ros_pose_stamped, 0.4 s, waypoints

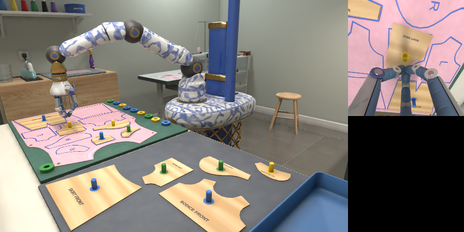R 635 -190 77, 0 -1 -100, 93 -37 0, 0, tips 0 -9 144, 6 3 144, -7 3 144. Base. Camera 905 871 386, -60 -73 -32, -76 64 -3
pose: {position: {x: 0.6350, y: -0.1896, z: 0.0767}, orientation: {x: 0.829, y: 0.559, z: -0.002, w: 0.004}}
gripper: {position: 0.0000}
thumb: {thumb_x: 0.0000, thumb_y: -0.0088, thumb_z: 0.1439}
index: {index_x: 0.0060, index_y: 0.0031, index_z: 0.1441}
middle: {middle_x: -0.0068, middle_y: 0.0034, middle_z: 0.1437}
base: {forward: 0.0000, left: 0.0000, turn_left: 0.000}

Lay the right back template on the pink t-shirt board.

pose: {position: {x: 0.6350, y: -0.1896, z: 0.0747}, orientation: {x: 0.829, y: 0.559, z: -0.002, w: 0.005}}
thumb: {thumb_x: 0.0000, thumb_y: -0.0088, thumb_z: 0.1469}
index: {index_x: 0.0060, index_y: 0.0031, index_z: 0.1471}
middle: {middle_x: -0.0068, middle_y: 0.0044, middle_z: 0.1467}
base: {forward: -0.0001, left: -0.0008, turn_left: 0.000}
